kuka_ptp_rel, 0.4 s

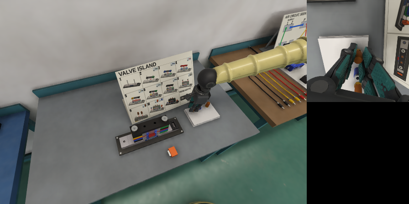R joints 147 77 12 119 -91 -66 0, 552 -509 891, 1 0 -100, 57 -82 0, 16. Torso joints 685. Base. Camera 527 -21 1544, 30 -49 -82, -85 -53 2

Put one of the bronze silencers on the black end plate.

PTP_REL {A1 1.21, A2 0.54, A3 -0.44, A4 0.29, A5 -0.01, A6 -0.86, A7 -0.11}
GRIP(0.0)
